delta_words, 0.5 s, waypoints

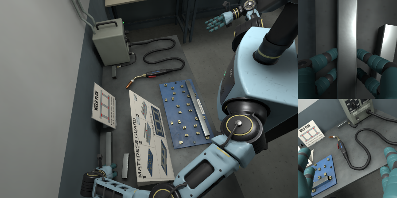R 329 577 896, -91 40 -4, 15 43 89, 112, tips 19 -66 131, 19 66 131, -19 66 131, -19 -66 131. L -282 810 103, -5 94 33, 99 1 14, 23, tips 19 19 130, 19 -20 131, -19 -20 131, -19 19 130. Base. Camera 1668, -8 84 54, 100 9 0

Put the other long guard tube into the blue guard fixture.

R right 1 tipaway 0 L right 43 up 207 away 17 tipaway 0 close 14t500474487i500540476m500538477r500463478 B500500500
